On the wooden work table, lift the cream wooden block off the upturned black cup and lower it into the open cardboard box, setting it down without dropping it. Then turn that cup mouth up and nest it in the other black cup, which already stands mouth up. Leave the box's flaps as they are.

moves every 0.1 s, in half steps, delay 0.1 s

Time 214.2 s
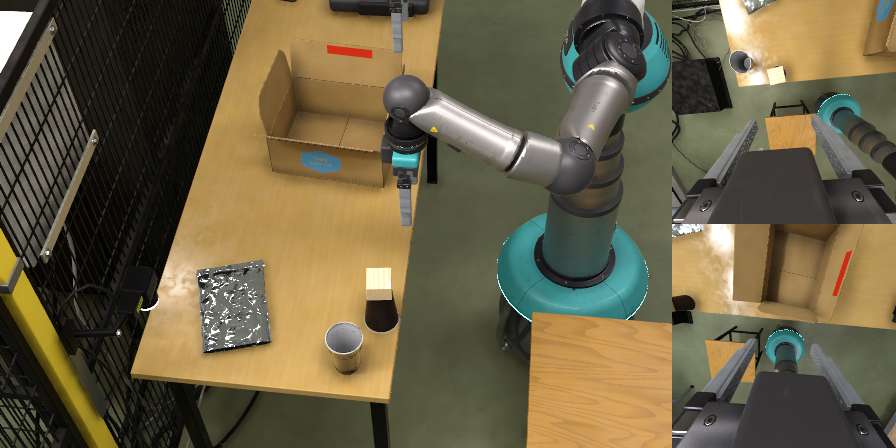C551 R509812622500600500516500599080e542780674 L509820521500600501516499599080e568788509

hold
R512500509 L496512501
R531500523e510488538 L488532499500496500500
R550500536e524474565 L478556498499494502500
R567498549e537462578 L469574498499492502500
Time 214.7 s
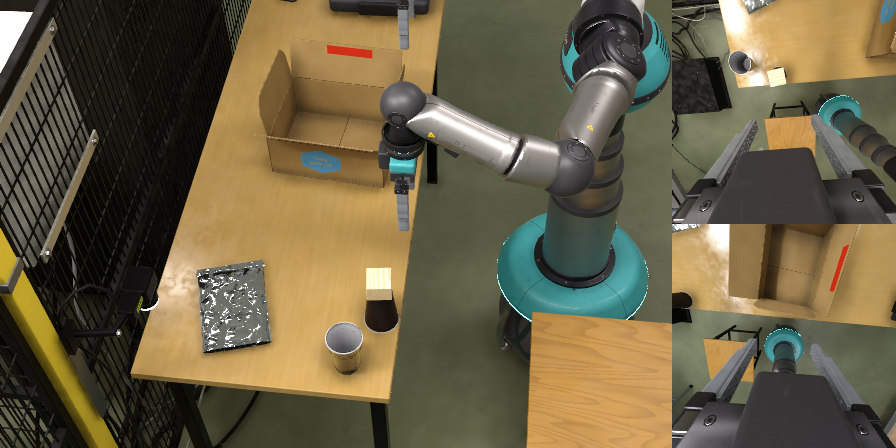C551 R514812625500600500516500599080e543779678 L507824521500600501514499599080e568789509

R564500546e539464571 L467582499499492502500
R550500536e535470553 L465586499499492504500
R531500523e523480531 L466586497499492504500
Re509492511 L468584497501492504500
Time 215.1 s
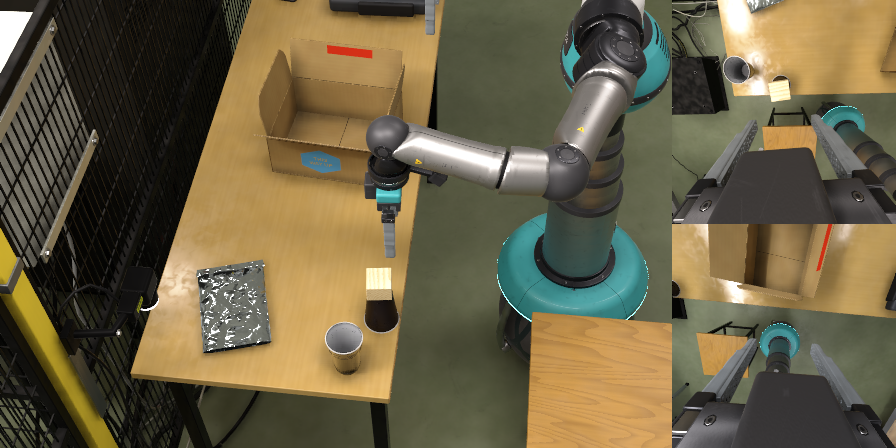C551 R526812634499600500516500599080e550772693 L500843521499600500508500600080e566792509

L471568500501492504500
L482546499499494502500
L490526499
L494514500
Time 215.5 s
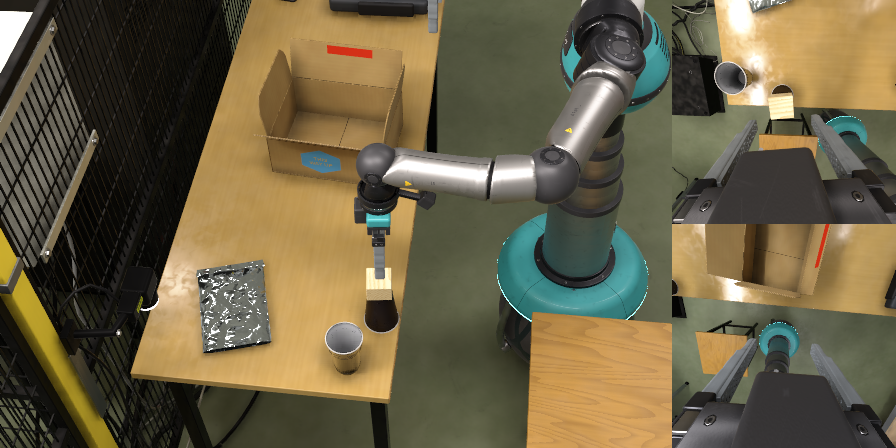C551 R526812634499600500516500599080e552771694 L495856521498600500503500600080e563794510

hold
L498502499
L500500500
hold
hold
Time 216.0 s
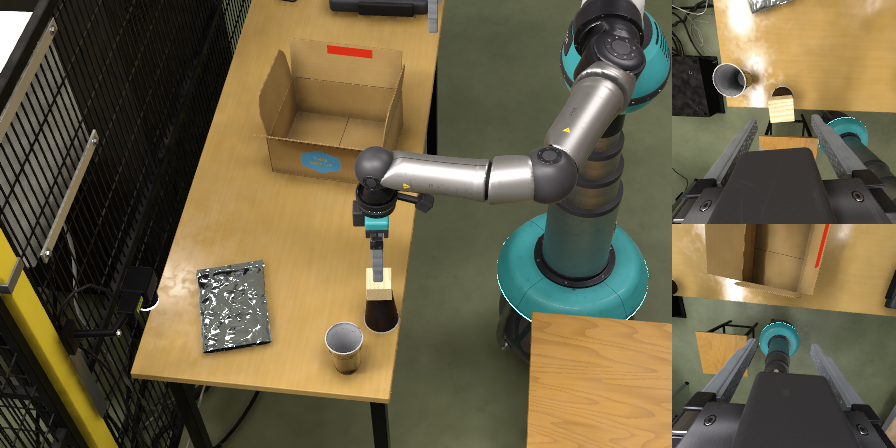C551 R526812634500600500516500599080e552771694 L494857521497600500503500600080e562795511

L501514498
L499536498
L499554496
L499560498500500500486
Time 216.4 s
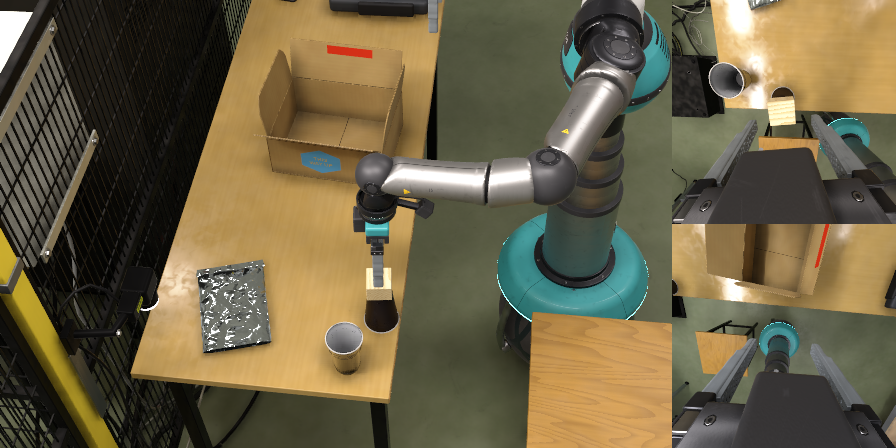C551 R526812634500600500516500599080e552771694 L494862520497600500503500600080e562796511

L499558498
L499550498
L501534498
L501514498
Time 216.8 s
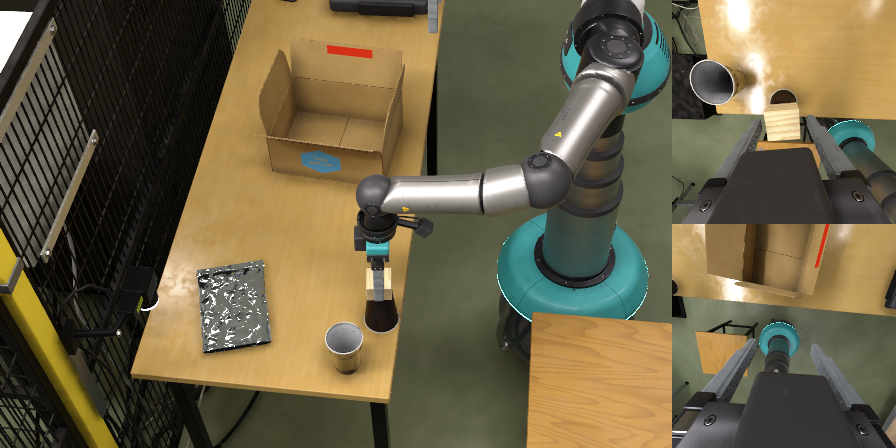C551 R526812634500600500516500599080e552771694 L494874520497600500503500600066e561799512

hold
L500500500500498500479
hold
hold
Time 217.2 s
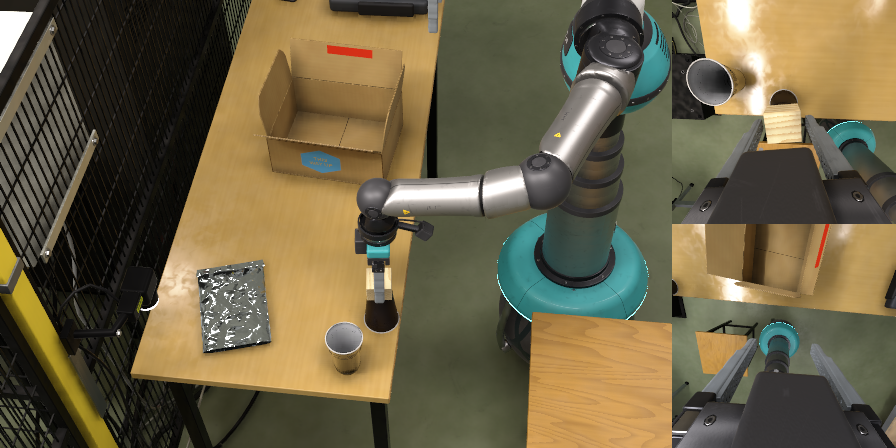C551 R526812634500600500516500599080e552771694 L494875519497600500502500600058e561799512

hold
hold
hold
L499472504500502500494
L499446510500504500500
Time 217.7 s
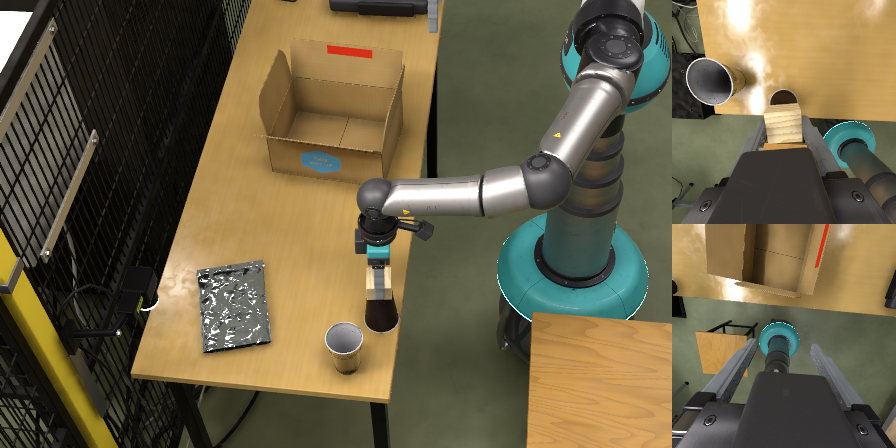C551 R526812634500600500516500599080e552771694 L494875519497600500502500600048e561799512

L497438534500514500500e499480502
L494440561500524500500e490476508
L490448582500532500500e475478516
L489456594500536500500
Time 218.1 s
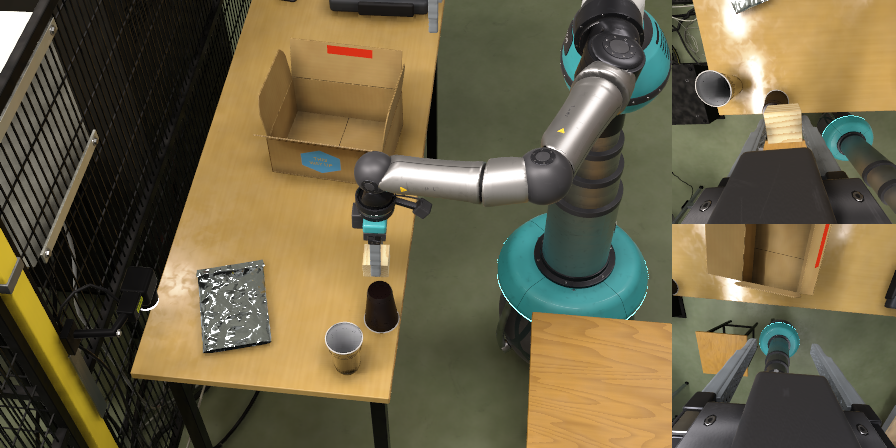C551 R526812634500600500516500599080e552771694 L493862527497600500512500599047e560795512

L490460599500536500500
L489460601500538500500
L489462601500538500500
L489464601500538500500
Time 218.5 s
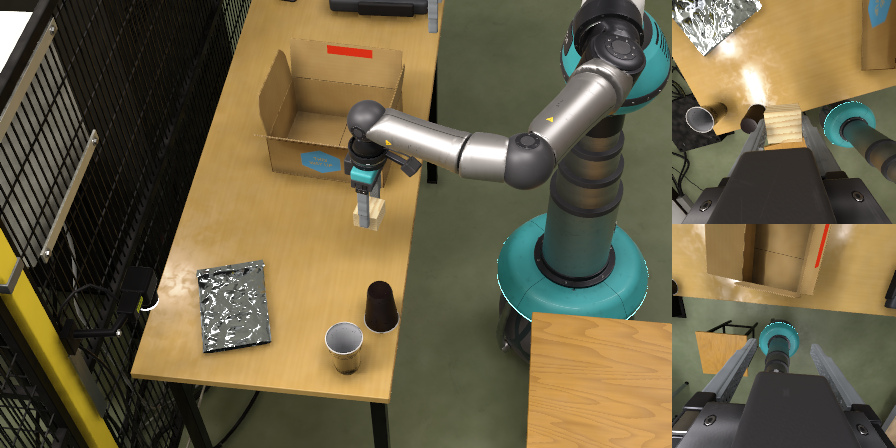C551 R526812634500600500516500599080e552771694 L491853548497600501539500592047e553792517

L489466601501538498500e453474549
L489468601501538498500e457472552
L488472605500538500500e455480558
L489476603500538500500e458484561
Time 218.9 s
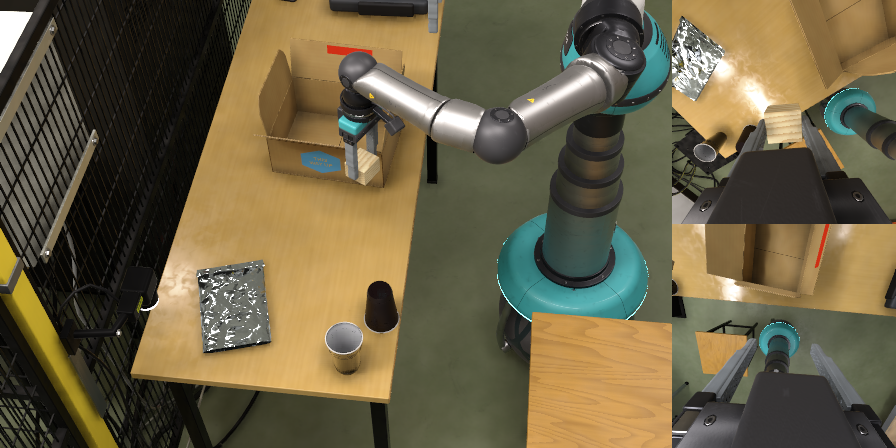C551 R526812634500600500516500599080e552771694 L488846570498600502564500577047e543786528

L489480603502538501500e459484568
L488480605502538501500e462486572
L490484607500538500500e464490579
L490488605500538500500e469492583
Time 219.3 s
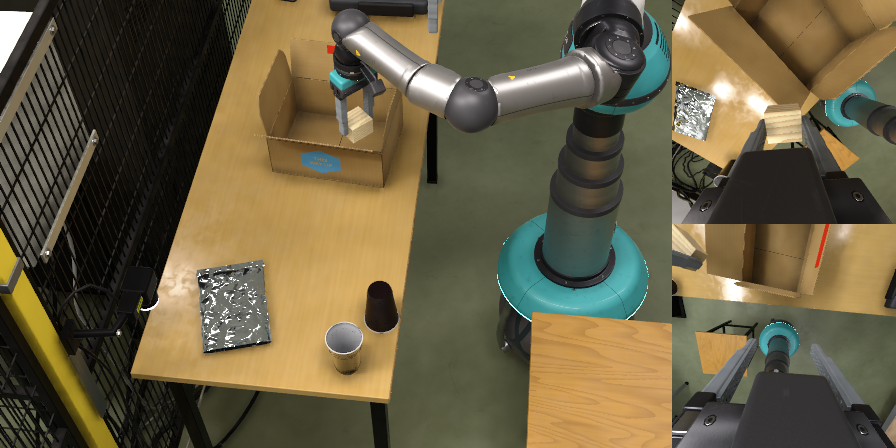C551 R526812634500600500516500599080e552771694 L486841593499600503583500555047e534783543

L490490605500538500500
L488490606499538502500
L488494606499538502500
L489500601502536501500
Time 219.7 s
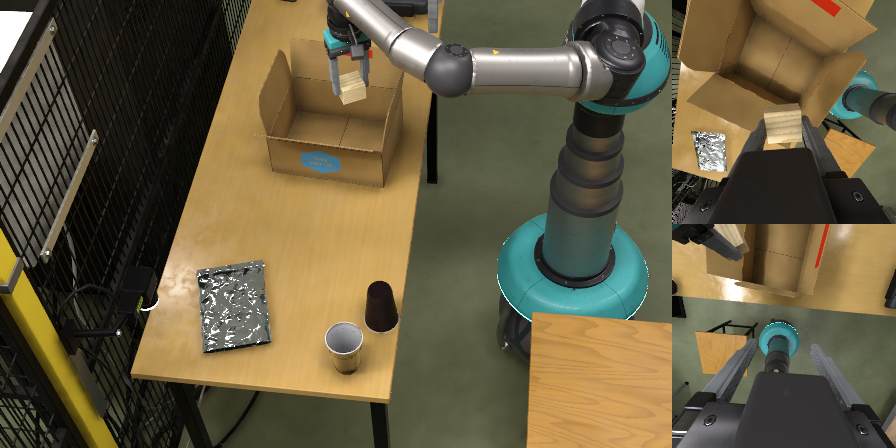C551 R526812634500600500516500599080e552771694 L484839616500600502596500530047e528782563

L494520569502524501500
L495534532499512502500
L497526510
hold
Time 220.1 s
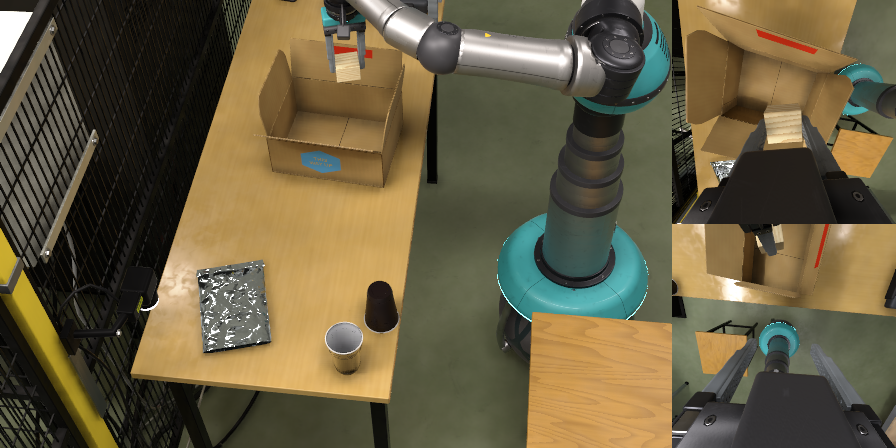C551 R526812634500600500516500599080e552771694 L482842631500600503599500511047e526786578

L500502500
hold
hold
hold
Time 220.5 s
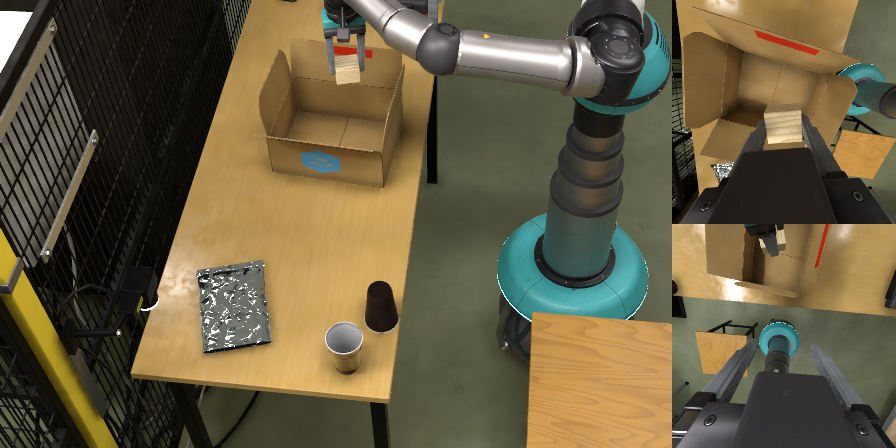C551 R526812634500600500516500599080e552771694 L482844631499600503599500511047e526786578

L502524507e499506502
L505554512e497520503
L505578512e495536505
L502586509e495544505
